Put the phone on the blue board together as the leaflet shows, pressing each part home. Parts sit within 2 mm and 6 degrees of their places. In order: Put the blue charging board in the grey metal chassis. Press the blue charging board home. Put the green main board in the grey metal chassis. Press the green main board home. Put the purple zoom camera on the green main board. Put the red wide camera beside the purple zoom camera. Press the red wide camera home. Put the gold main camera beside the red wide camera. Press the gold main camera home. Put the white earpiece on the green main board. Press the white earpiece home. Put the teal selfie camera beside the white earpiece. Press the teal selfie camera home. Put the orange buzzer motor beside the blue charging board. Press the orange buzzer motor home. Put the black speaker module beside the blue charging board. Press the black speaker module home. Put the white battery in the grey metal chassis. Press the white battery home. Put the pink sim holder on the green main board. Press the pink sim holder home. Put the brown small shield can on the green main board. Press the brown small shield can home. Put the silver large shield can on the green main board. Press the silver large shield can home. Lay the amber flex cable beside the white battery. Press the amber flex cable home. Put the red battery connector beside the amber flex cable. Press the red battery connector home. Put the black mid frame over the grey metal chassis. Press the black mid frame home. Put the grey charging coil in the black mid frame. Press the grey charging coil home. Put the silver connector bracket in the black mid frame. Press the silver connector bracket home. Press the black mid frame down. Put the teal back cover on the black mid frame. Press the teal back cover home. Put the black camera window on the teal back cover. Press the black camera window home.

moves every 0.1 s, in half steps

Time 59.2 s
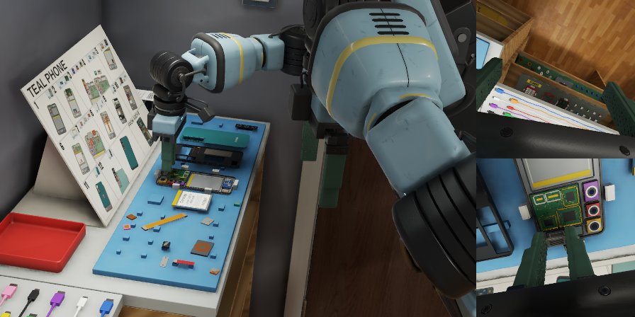C527 R476678592500600501484501401021e544620627 L533605449501600500509500400110e554575378

R500500500
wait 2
R500504500
R500508500
R500510500
R500510500
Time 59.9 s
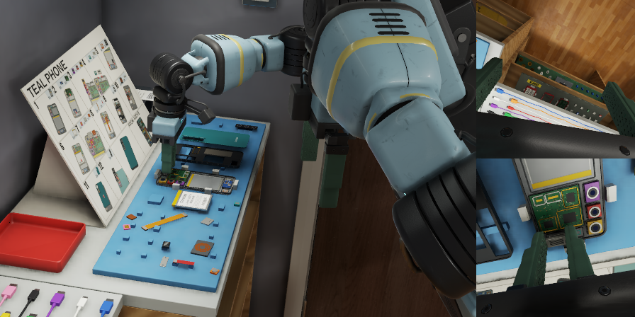C527 R476679592500600501484501401021e544620627 L533605449501600500509500400110e554575378

R500508500
R500506500
hold
hold
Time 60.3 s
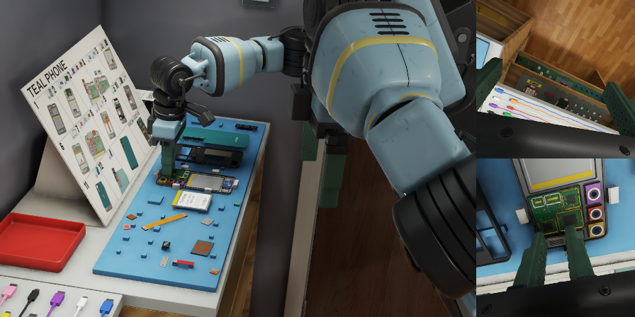C527 R476681592500600501484501401021e544620627 L533605449501600500509500400110e554575378

R500500500500500500510
R500500500500500500504
hold
R500494500
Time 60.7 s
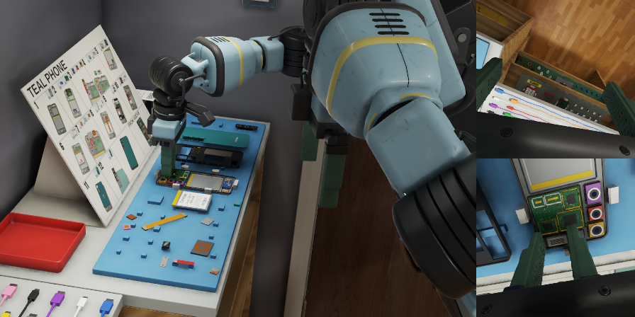C527 R476680592500600501484501401025e544620627 L533605449501600500509500400110e554575378

R500490500
R496492501
R494496501
R494498501
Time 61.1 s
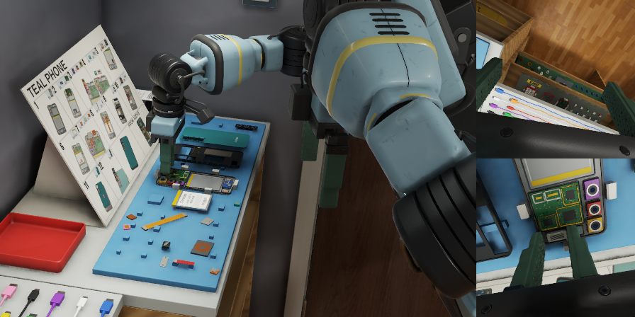C527 R475679592500600501484501401025e544620627 L533605449501600500509500400110e554575378

hold
hold
R500500500500500500475
R500502500
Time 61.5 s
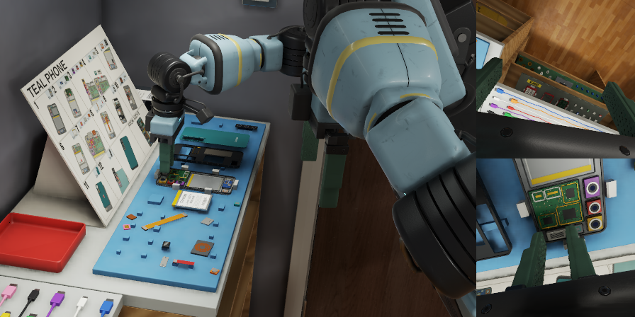C527 R475679592500600501484501401016e544620627 L533605449501600500509500400110e554575378

hold
hold
R500502500
R500506500
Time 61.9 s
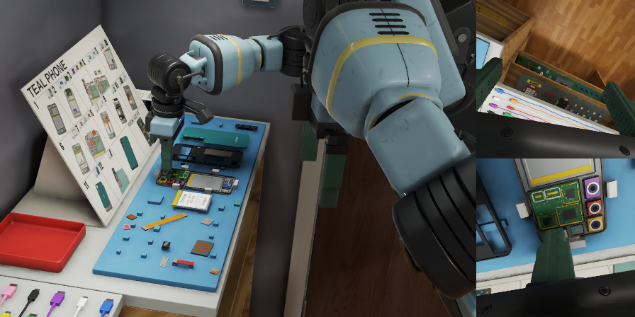C527 R475679592500600501484501401000e544620627 L533605449501600500509500400110e554575378

R500510500
R500510500
R500510500
hold
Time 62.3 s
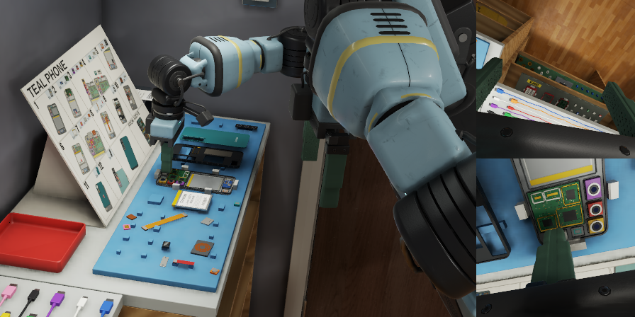C527 R475680592500600501484501401000e543620627 L534605448501600500509500400110e554575378

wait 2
R500498500
R502486498500504498518
R512478490500516500500
R525476481500530500500e509486507
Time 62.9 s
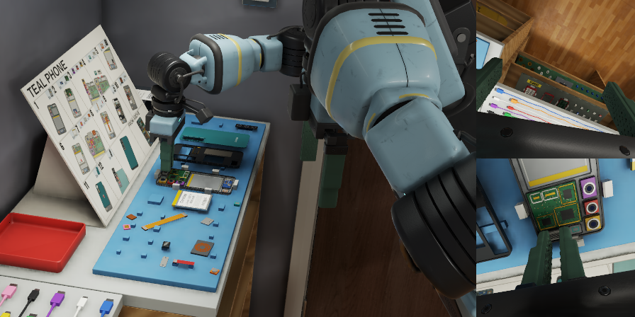C527 R476678591500600501479501402018e544620627 L533605449501600500509500400110e554575378

R542482472500546500500
R552488463500560500500
R559492455500570500500
R561496455498576500500
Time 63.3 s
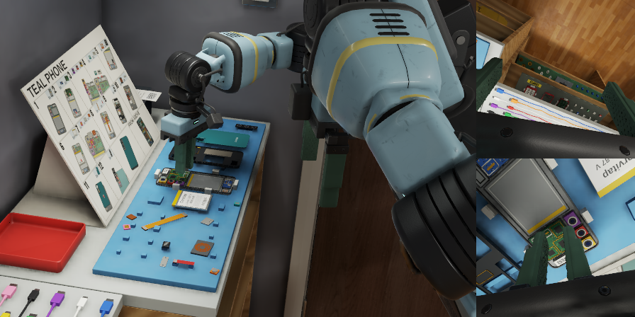C527 R486675584500600501441501419018e548619629 L533605449501600500509500400110e554576379

R563498455498578500500
R563498455500576498500
R563500453500576498500e504494501
R563504453500576500500
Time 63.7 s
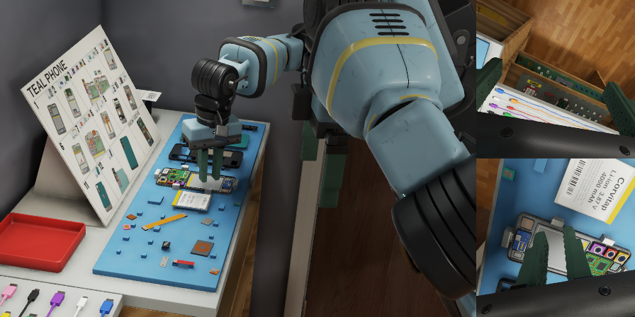C527 R499675574500600501407501463018e550619631 L533605449501600500509500400110e554575379

R559506455500572500500
R554510460500566498500
R541512469498552498500
R529516479498536500500
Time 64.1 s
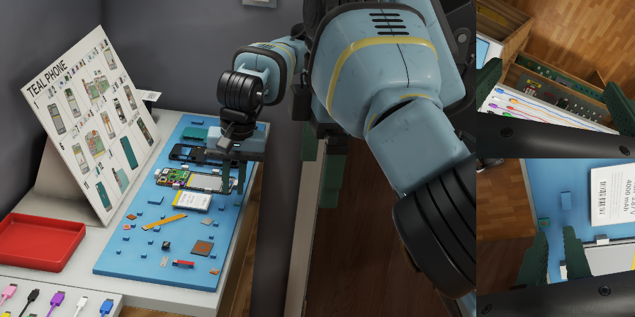C527 R511676565500600501400500510018e550619631 L533605448501600500509500400110e554575378

R516510489500520500500
R506504497
hold
hold
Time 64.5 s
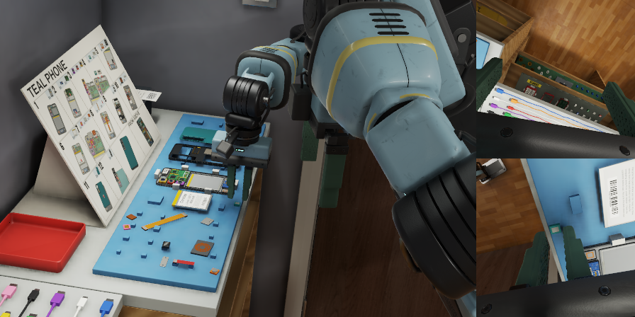C527 R513678564500600501402500519018e550620631 L533605449501600500509500400110e554575378

R500506500
R500514500
R498516500
R498512500
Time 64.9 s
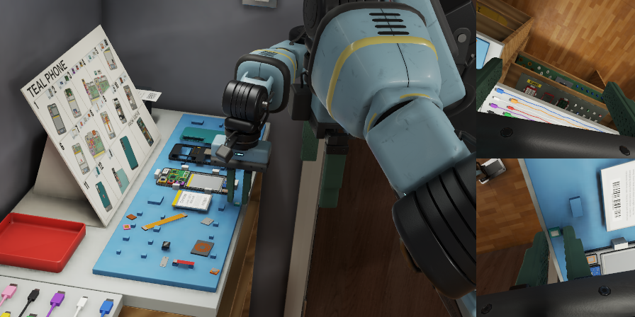C527 R512680564501600501402500519018e550620631 L533605449501600500509500400110e554575378

R500508500
hold
R500502500
hold
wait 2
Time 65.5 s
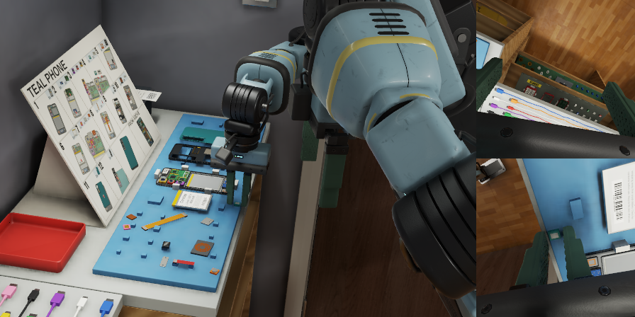C527 R512681564500600501402500518018e550621630 L533605449501600500509500400110e554575378

R500500500500500500491
hold
hold
hold
R500494500
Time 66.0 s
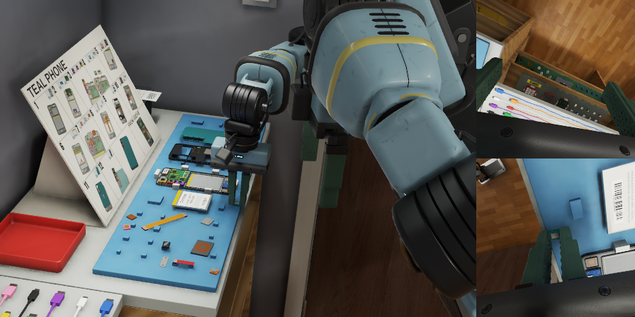C527 R512681564500600501402500518011e550621630 L533605449501600500509500400110e554575378

R500480500
R494474503500508500500
R483480509500520500500
R467486520500538500500
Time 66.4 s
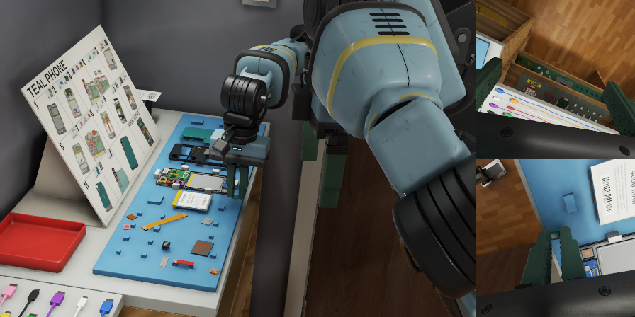C527 R511677564500600501403500525011e550620631 L534605448501600500509500400110e554575378

R452490529500554500500e498490498
R443492532500564500500
R437494535500570500500
R435496538500574500500
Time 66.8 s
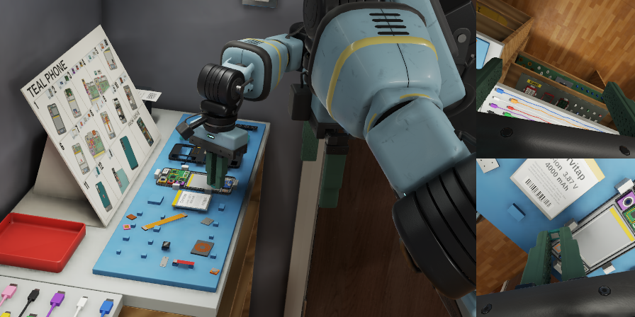C527 R499675571501600500424501565011e549619630 L533605448501600500509500400110e554575378

R435496538500574500500
R435498538500574502500
R435500536500574502500e480494487
R437500535500570500500
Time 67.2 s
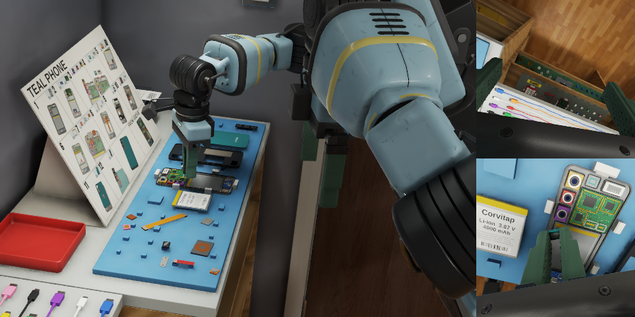C527 R486675580501600500470501596011e545618628 L533605449501600500509500400110e554575378

R441502535500566500500
R452506529502556500500
R463508521502542502500
R478510512500526502500
